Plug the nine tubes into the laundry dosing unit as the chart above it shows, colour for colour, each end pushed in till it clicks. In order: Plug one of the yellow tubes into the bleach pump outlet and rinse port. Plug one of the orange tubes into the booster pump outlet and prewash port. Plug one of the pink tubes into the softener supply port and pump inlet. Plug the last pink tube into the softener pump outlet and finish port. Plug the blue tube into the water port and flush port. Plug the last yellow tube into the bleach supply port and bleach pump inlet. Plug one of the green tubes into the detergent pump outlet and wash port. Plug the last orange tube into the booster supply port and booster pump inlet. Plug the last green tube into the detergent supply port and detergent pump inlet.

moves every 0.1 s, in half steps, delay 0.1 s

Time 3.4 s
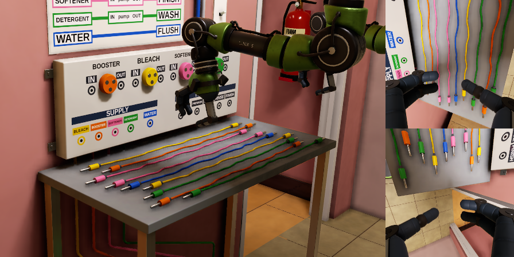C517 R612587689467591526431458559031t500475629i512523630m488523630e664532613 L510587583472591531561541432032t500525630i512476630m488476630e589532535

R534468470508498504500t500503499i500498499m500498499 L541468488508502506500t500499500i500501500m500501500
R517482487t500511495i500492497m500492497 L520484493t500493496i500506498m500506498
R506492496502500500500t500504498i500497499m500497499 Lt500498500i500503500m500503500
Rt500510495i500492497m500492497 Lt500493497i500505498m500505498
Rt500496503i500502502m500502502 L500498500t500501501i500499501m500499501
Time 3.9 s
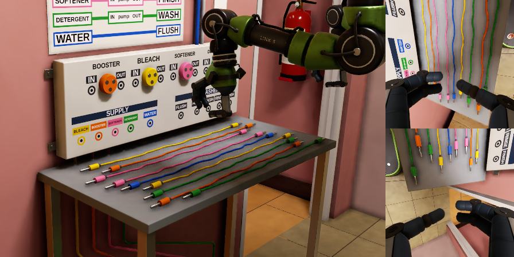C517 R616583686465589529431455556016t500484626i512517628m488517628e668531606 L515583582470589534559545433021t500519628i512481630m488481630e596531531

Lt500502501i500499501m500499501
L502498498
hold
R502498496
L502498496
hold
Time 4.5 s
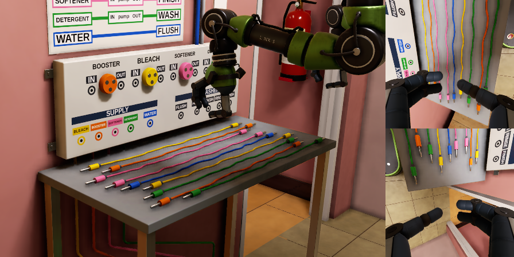C517 R616583686465589529431455556023t500479629i512519630m488519630e668531606 L515583582470589534559545433024t500521629i512480630m488480630e596531531

hold
hold
hold
B505507501
B513518503
B522530505
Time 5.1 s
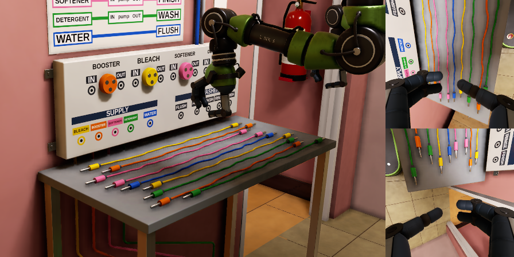C517 R613583685464589528431454556023t500479629i512519630m488519630e664531606 L513582580469589534559546433024t500521629i512480630m488480630e592531530

B529539507
B533545508
B534547508
B532544507
B528538506
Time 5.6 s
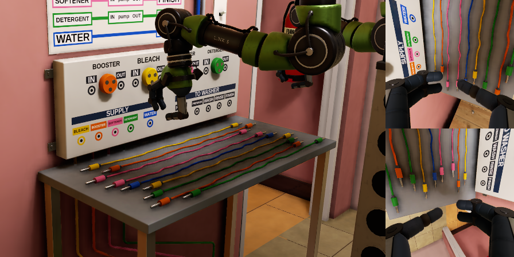C517 R579583679464589527429455554023t500479629i512519630m488519630e635531601 L481583571470589533561545435024t500521629i512480630m488480630e565531524

L512494501 B520528505
B512516503
hold
L510496502500500502500
hold
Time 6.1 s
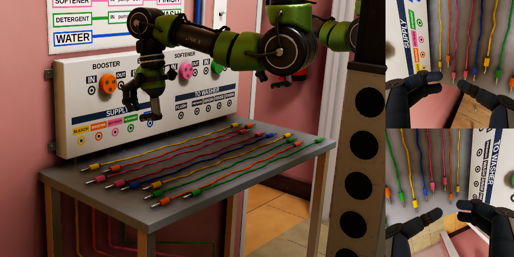C517 R570582677463589527429454553023t500479629i512519630m488519630e625531599 L473582569469589533561546435024t500521629i512480630m488480630e556531521

hold
hold
hold
hold
hold
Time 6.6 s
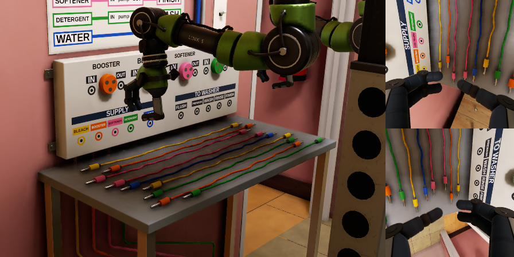C517 R569583677464589527429455553023t500479629i512519630m488519630e625531600 L472583569469589533561545435024t500521629i512480630m488480630e556531522

hold
hold
hold
hold
R496502500504496500500 L498504502502504504500
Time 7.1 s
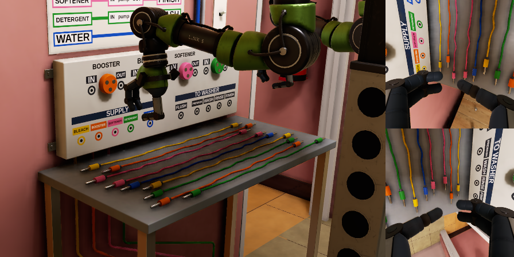C517 R569583677463589527429455553023t500479629i512519630m488519630e625531600 L473582569469589533561546435024t500521629i512480630m488480630e556531522

R490508500506492502500 L498508508502508506500
R480518499508484500500 L495518518500518508500
R470526503508476498500 L491524528496526508500
R460532504510466495500 L486534535494532508500
R454538506510462495500 L482538541492538510500
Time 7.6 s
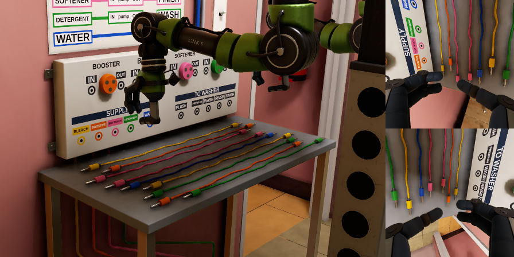C517 R564587677460588527422453540023t500479629i512519630m488519630e625531601 L471587573469588536549547427024t500521629i512480630m488480630e553531522

R452542506510460493500 L482542545492540510500
R450542506508458492500 L482542545492542510500
R452542506510458493500 L482542543494542508500
R452540504510458495500 L482540543494542510500
R452542504510460495500 L482540545494540510500
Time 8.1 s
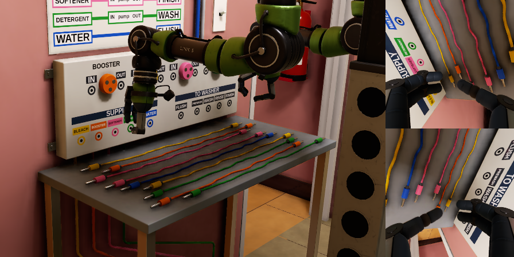C517 R552597679458588520411456509023t500479629i512519630m488519630e620532608 L466597584476588540519545413024t500521629i512480630m488480630e546532526

R450540506510460495500 L484542545492540510500
R450542506510460493500 L482542545492542510500
R450542506510458495500 L482542545494542510500
R450542506510458495500 L482540545494542510500
R452542506512458495500 L482540545493540512500
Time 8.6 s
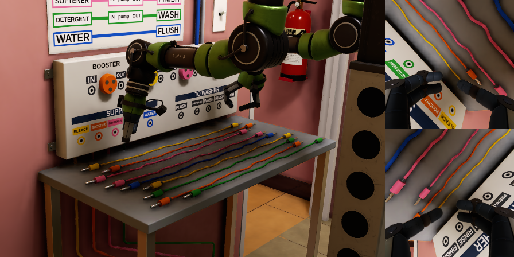C517 R541607680457589513411461476023t500479629i512519630m488519630e613532614 L462607595482589541486540409024t500521629i512480630m488480630e538532533

R450540506512460495500 L482542543493540512500
R452540504512460495500 L482540545493540512500
R454536504510462497500 L484536541496538510500
R460532504508466496500 L486532535496534508500
R470524503506476496500 L491524526496524506500
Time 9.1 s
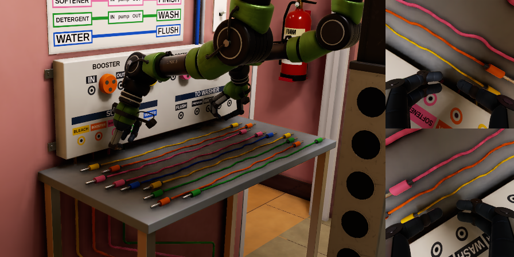C517 R529616681457590507422467447023t500479629i512519630m488519630e605531620 L458616604488590542457533416024t500521629i512480630m488480630e531530540

R482514501504484498500 L493514518498516504500
R492506500
L500502502500504502500
L502500498
hold
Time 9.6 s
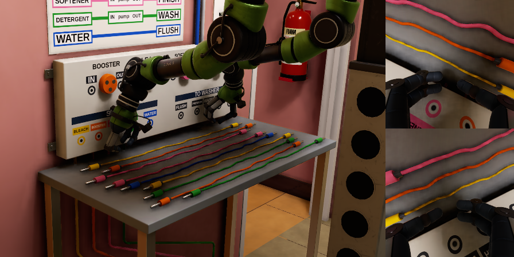C517 R527618682458590506425469441023t500479629i512519630m488519630e603530621 L457618607490591541450531419024t500521629i512480630m488480630e529530542

hold
hold
hold
R500498500 L500498500
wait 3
R498506502502500500500 L498506500
R494514506 L494514504
R489526511 L492526508
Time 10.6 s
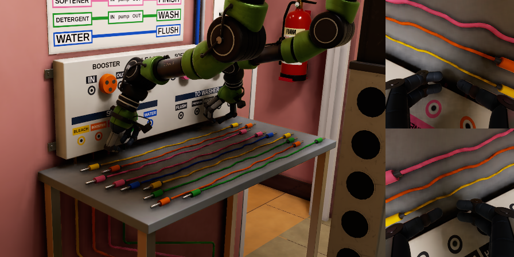C517 R527619682458590506425469441023t500479629i512519630m488519630e602530622 L456619607489591541450531419024t500521629i512480630m488480630e528529543

R487532513 L490532509
R494532508 L496530504
R502526498 L506524494
R521516481 L525514477
R536506468 L542506464
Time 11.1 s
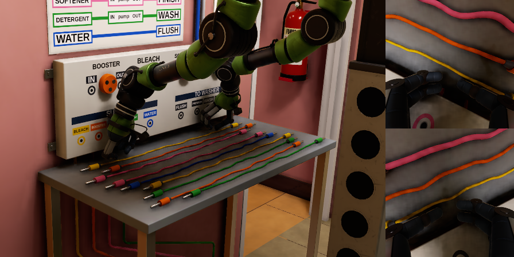C517 R525625684458590506425469441023t500480629i512519630m488519630e598529624 L455625608490591541450531419024t500521629i512480630m488480630e526528545

R548502456 L552502455t500501501
R552500453t500498501 L554500453
R550498454 L550498454
R544492460 L546494458
R531480476500502498500t500498501 L532482470500498500500t500502501
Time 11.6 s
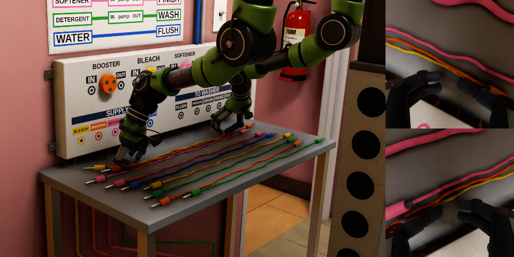C517 R535625675458590507425469441023t500479629i512519630m488519630e610531616 L466625599489591541450531419023t500521629i512480630m488480630e537531535

R520466491500506498500 L515468481500494500500
R514468509502516496500t500500501 L495468486496484502500t500501500
R515478523502528492500t500501500 L481478483494472502500t500499500
R516488533504536490500 L469488482490464503500
R518494539504540490500 L463492480490460503500
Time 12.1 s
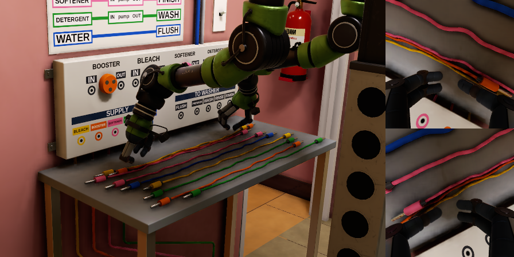C517 R539620675462592512418473450024t500479630i512519630m488519630e611532615 L466620594484591537459528413024t500522630i512480630m488480630e539532533

R518496539504542490500 L461494478488458503500
R518496539504542490500 L461494478490456503500
R518494539505542488500 L461494478488458503500
R520494539505542488500 L461494478488458503500
R518494539504542490500 L461494480488458503500
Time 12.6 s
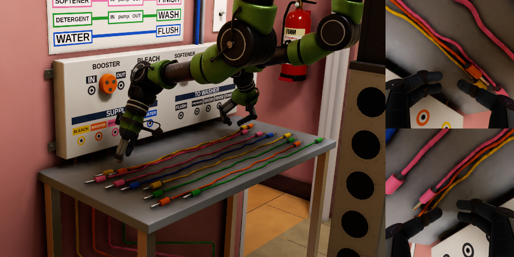C517 R544619685476593526404481479023t500479630i512519630m488519630e604530620 L457619589472593522489520403024t500521630i512480630m488480630e532530540

R518494537504542490500 L463496480490458503500
R514496531504536490500 L469496482492464504500
R513496525502526492500 L477496485494474502500
R507496512502514496500 L488496491496484502500
L496496496498494500500
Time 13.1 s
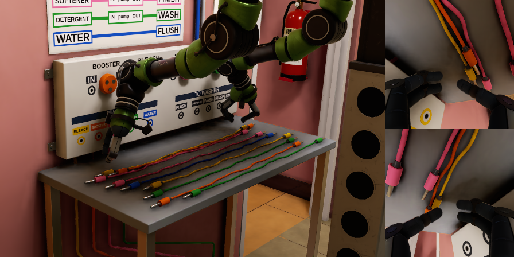C517 R547619692490594533401488505023t500479630i512519630m488519630e597528626 L449619585466594507516513402024t500521630i512480630m488480630e524528546

R502498500500502500500
hold
hold
hold
R502500498500502500500t500499500i500502500m500502500 L502500496500496500500t500501500i500499500m500499500
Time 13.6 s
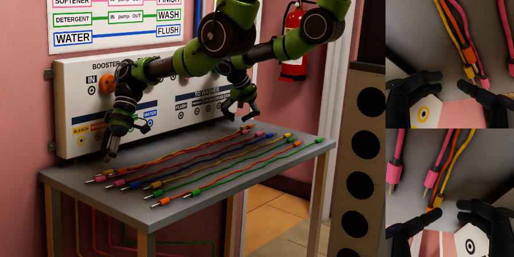C517 R547619693491594534401488507023t500479630i512519630m488519630e597528627 L449618584466594506517512402024t500521630i512480630m488480630e524528546

R504500496500506500500 L504500494500492500500
R508498496500512500500 L509498488500482500500
R510498497500520500500 L511498485500474500500t500501500
R514498497500526500500 L513498479500468500500
R514500495500528500500 L515498475500464500500
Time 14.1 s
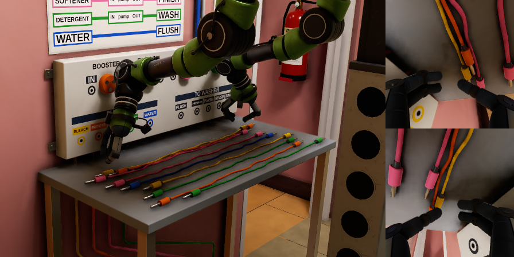C517 R549619692494594534402488515026t500478630i512521631m488521631e596528627 L450618582465594501529512405026t500522630i512479631m488479631e523528546

R514498495500528502500 L515498477500464500500
R512498497500524502500 L515498479500466500500
R510498497500518502500 L511498485500474500500
R508498498500512500500 L507498488500484500500
L504498494500492500500
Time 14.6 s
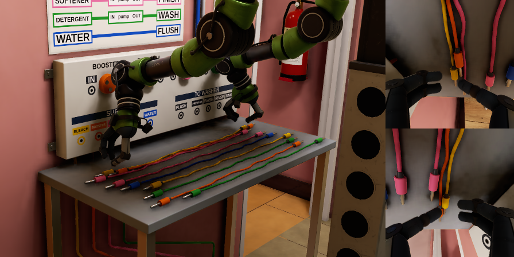C517 R551619692500594535406488533026t500478630i512521631m488521631e595527628 L453618578466594493552512415026t500522630i512479631m488479631e523528546

hold
hold
hold
R500502498500496500500t500498500i500501500m500501500 L500502498500506500500t500502500i500498500m500498500
R498506498502490500500 L500504500500512500500
R498512500502482500500 L500510500500522502500
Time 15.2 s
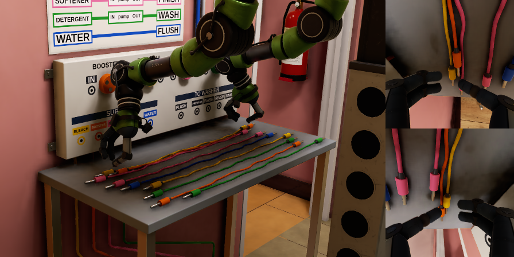C517 R551619692500594535407488534027t500477630i512522631m488522631e595527628 L453619577466594493552512415028t500523630i512478631m488478631e523528545

R498516500502476500500 L500514500500530502500
R496520502502478500500 L500518500498532502500
R496522500502484500500 L500520502500526502500
R492516504 L496518506500516502500
R488510505 L492516508
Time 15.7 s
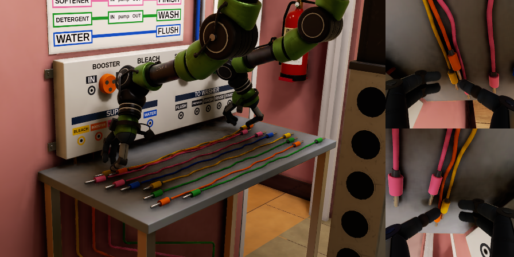C517 R550623692495593536403488520029t500476630i512522631m488522631e595527628 L453622578464593499534512407030t500524630i512477631m488477631e525528545

R486504509 L487508511
R486504509 L487506513
R490508505 L489506511
R494512502 L494510510
R498512500 L498512504
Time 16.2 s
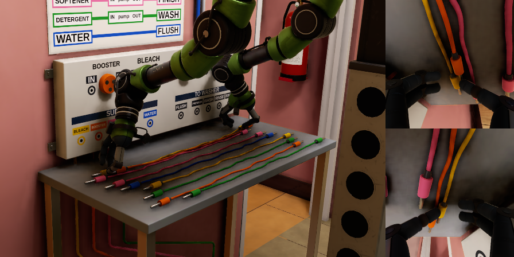C517 R547625694495593536403488519029t500476630i512522631m488522631e590525632 L450625580464593500532512406030t500524630i512477631m488477631e520526549

R500512500 L500512502
hold
Rt500500501
Rt500499501i500495500m500495500 Lt500496501i500505500m500505500
hold
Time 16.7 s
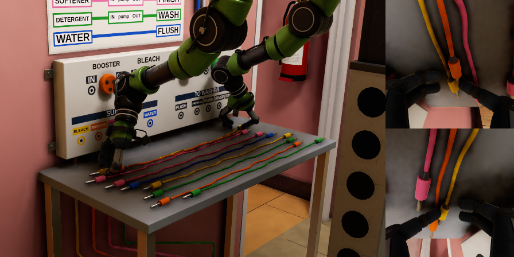C517 R547626694496593536403488519028t500477628i512522631m488522631e589524633 L450626581464593499532512406029t500523629i512477631m488477631e519525550

Ri500495500m500495500 Lt500496501i500505500m500505500
Rt500498502i500495500m500495500 Lt500496501i500505500m500505500
Ri500495500m500495500 Lt500497501i500505500m500505500
Ri500495500m500495500 Lt500497501i500505500m500505500
Ri500495500m500495500 Lt500502501i500505500m500505500
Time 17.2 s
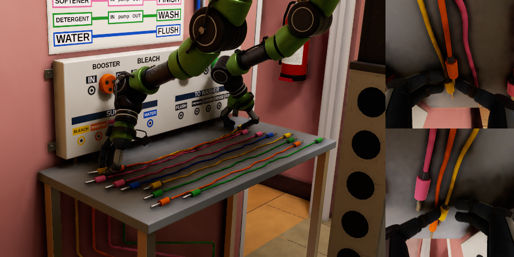C517 R547626694496593536402489519020t500477628i512514631m488514631e588524633 L450626581464593500532512406014t500516628i512485630m488485631e519526550

Rt500498502i500495500m500495500 Li500505500m500505500
Ri500495500m500495500 Li500505500m500500499
Ri500495500m500495500 L502504496i500505500
Ri500495500m500495500 Lt500497499i500503499m500503498
Ri500495500m500495500 Lm500504499
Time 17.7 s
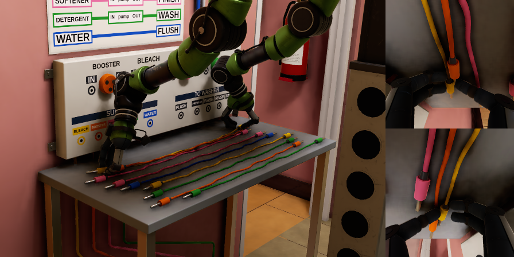C517 R547626694496593536403489519013t500476628i512507631m488507631e588524633 L450626581464593500532512406013t500518629i512488631m488488630e519526550

Ri500495500m500495500
Ri500499499m500499499
Rt500509497i500493495m500494495
Rt500518490i500487490m500488490 Lt500496498i500503498m500505498
Rt500523485i500483487m500484488
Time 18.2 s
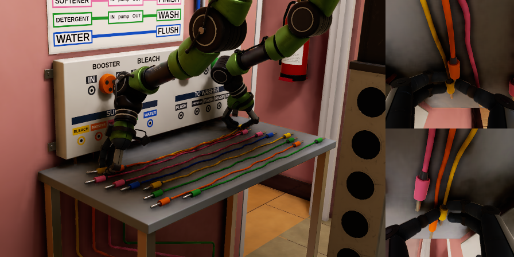C517 R547626694496593536402488519006t500479626i512503630m488501629e588524633 L450626581464593500532512406011t500517628i512488630m488488631e519526550

hold
R502502496t500520488i500483487 L504498496t500495498i500505498m500506497
R504496494i500485488 L506492496
R506486490m500482488 L510476497t500494498m500507497
R507468486500498500500i500484487 L516456497500502500500t500494497i500505498
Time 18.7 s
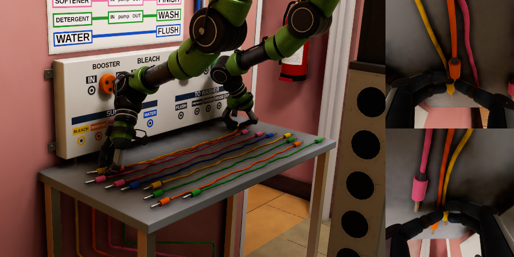C517 R547626694495593536403488519003t500482625i512501630m488503629e590525632 L450626581464593500532512406009t500516628i512489630m488489630e520526549

R507452484500494500500t500518490i500484488m500483488 L524434499500508500500i500505498m500506498
R507442484500490500500t500513494m500492497 L532412504502514500500t500499500i500503499m500502500
R507450486500488500500t500509497i500490494m500492497 L530420503502516500500t500499501i500502500m500502500
Rt500511495i500489493m500491495 L520448503t500499501i500502500
Rt500512494m500490494 Lt500499503i500502502m500501502
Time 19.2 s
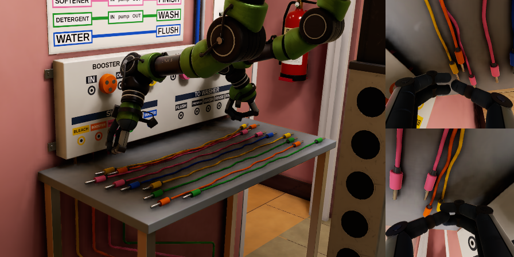C517 R548616691493593535402488513000t500491622i512494626m488493625e598529625 L455610582464593503525513404000t500511626i512494628m488496628e531530540

Rt500512492i500493492m500494494 Lt500499503
Rt500512492 Lt500498503i500501502
L500500498t500496501
Rt500510494i500493493m500495495 Lt500498499i500501499m500501499
Rt500506497i500495496m500497498 L502498498t500490492i500508495m500508495
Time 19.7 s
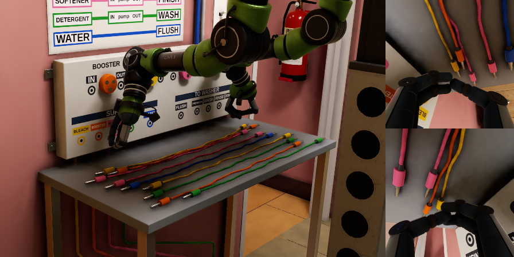C517 R547616691493593535401488512000t500494622i512495626m488494625e598529625 L455609582464593503524513404000t500507630i512496630m488496630e531530540

R504498500500502500500t500503498i500499497m500501499 L502500498500498500500t500494494i500505496m500505496
R504500502500504500500t500494502i500511501m500512503 L500504500500494500500t500504499i500494500m500494500
R508504506500508500500t500485506i500521504m500519505 L498514498500488500500t500515503i500483502m500483502
R511506511498514500500t500483507i500519504m500523506 L494524498500480500500t500517503i500482502m500482502
R517506515498518502500i500517503m500519504 L494530498500476500500i500486501m500486501
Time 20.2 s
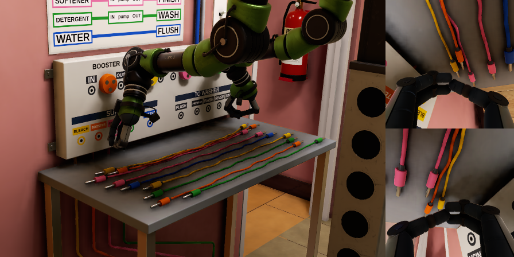C517 R548616692494593535402488516007t500485626i512509629m488508629e597528626 L455611582464593502528513405008t500514628i512488630m488488630e529530542

R517506515498518502500m500511501 L494530498500474500500i500493501
R517508511500516502500t500499501 L496526496500476500500
R512504509500512500500 L496520496500482500500
R508502504m500500499 L498510498500490500500
Rm500499500 L500504498
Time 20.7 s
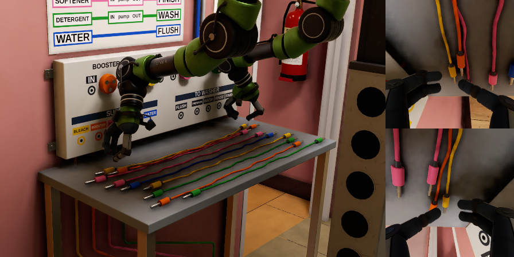C517 R551617695498594535405488528028t500477629i512522631m488522631e596527629 L454617581464593495545512411027t500523629i512479631m488478630e524528546

Rt500501500i500499500
hold
hold
hold
R498506500500498500500t500499500i500501500 L500508502500504500500t500501500i500499500m500499500
R496514502500494500500 L498516504500508500500
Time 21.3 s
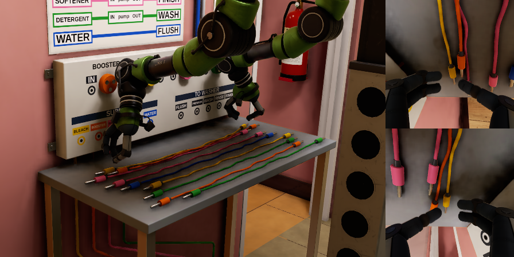C517 R552618695498594535405488528026t500478629i512521631m488521631e596527629 L453618581464593495545512411028t500523629i512478631m488478630e524528547

R496524504500490500500 L494526506500512500500
R496530504500490500500 L492532506500514500500
R494528504502492500500 L492528508
R492522504 L492520508
R496520500 L494516508
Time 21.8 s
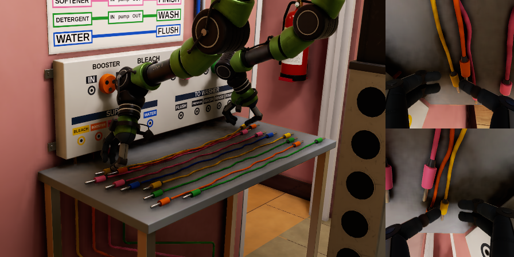C517 R550624696496593535403488522028t500477629i512522631m488521631e592526632 L451624583464593498538512408029t500524629i512478631m488477630e520526550

R498518500 L498518504
R502516498 L500516502
R502512498 L502512498
Rt500500501
Lt500501502
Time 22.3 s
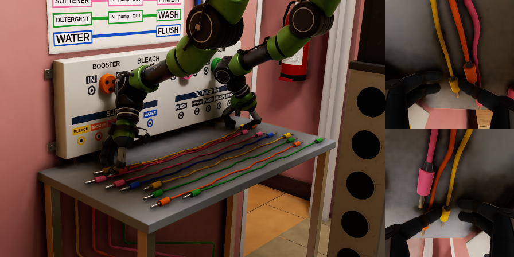C517 R550627696496593536403488522026t500478628i512522631m488521631e589524634 L451626584464593497538512408028t500522628i512478631m488477630e517524553

Rt500498502 L502508500
Lt500502503
Rt500498503
Rt500497503 Lt500503503
Lt500503503
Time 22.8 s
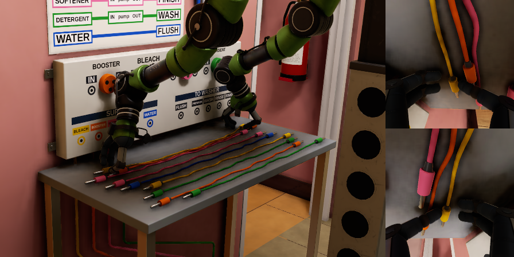C517 R550627696496593535403488522026t500478628i512522631m488521631e589524634 L451626584464593497538512408027t500522628i512478631m488477630e516524553

Rt500497503 Lt500503504
Lt500504504
Rt500496504
hold
hold
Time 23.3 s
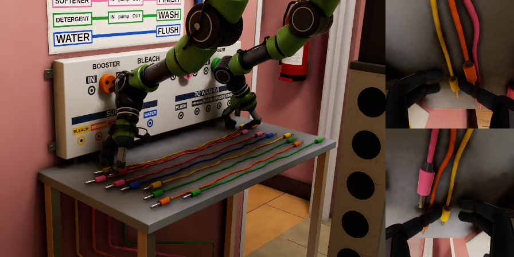C517 R550626696497593535403488522026t500478629i512522631m488521631e589524634 L451626584464593497538511408028t500523629i512478631m488477630e516524553

Lt500504504
Rt500496503
Rt500495503 Lt500505504
hold
hold
hold
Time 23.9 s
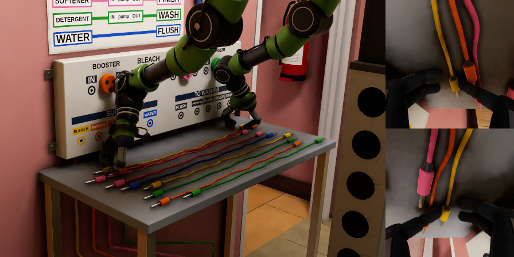C517 R550626696497593535403488522027t500478629i512522631m488521631e589524634 L451626584464593497538511408028t500523629i512478631m488477630e516524553

R502506498 L506510502
Rt500502502i500495500m500496500 L508508504t500498502i500505499m500504500
R502506496t500504501m500495500 Lt500496501i500505500
Rt500505500i500495500m500495500 Lt500495500i500505500m500505500
Rt500505500i500495500m500495500 L506508500t500495500i500505500m500505500
Rt500505501i500495500m500495500 Lt500496500i500505500m500505500
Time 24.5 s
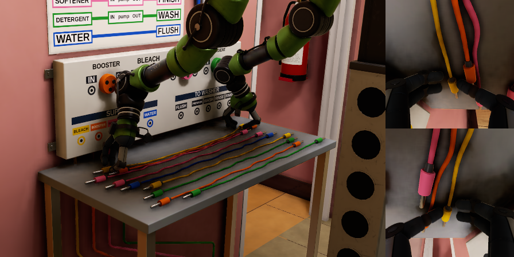C517 R550627696497593535403488522017t500482629i512517631m488517631e590525634 L452626584464593497538512408019t500518629i512483631m488482630e517524553

Rt500504501i500495500m500495500 Lt500496501i500505500m500505500
Rt500504501i500495500m500495500 Lt500496501i500505500m500505500
Rt500499501i500495500m500495500 Lm500505500
Rt500499500i500495500m500499499 Lt500501501i500504501m500505500
Rt500505497i500497498m500496497 Lt500502501i500504501m500499500
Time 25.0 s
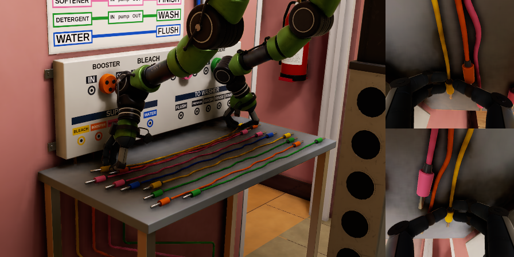C517 R549626696496593536403488522008t500487630i512512631m488511632e590525633 L452627585464593498538512408008t500513629i512488630m488488631e517524553

Rt500515491i500490494m500489493 Li500505501
Rt500522483i500484490m500483489 Li500505500m500499499
R502502498t500522482i500482489m500480487 Li500501500
Lt500491495i500506497m500508497
Rt500520484m500479486 Lt500483488i500512492m500514492
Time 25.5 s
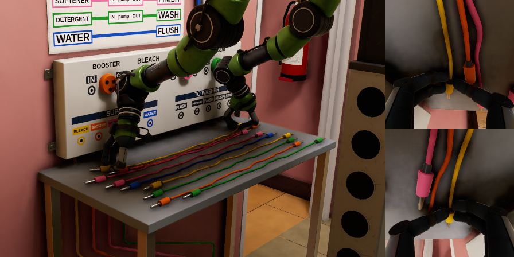C517 R549627696496593535403487522004t500490626i512511629m488512632e590525634 L452626585464593498538513408008t500514629i512490630m488488630e517524553

Lt500478482i500518489m500519488
R504500498
R504494496 L504496496t500482487m500520487
R504486492 L508486496
R502470490t500519486i500483490m500480487 L512466497500502500500m500521486
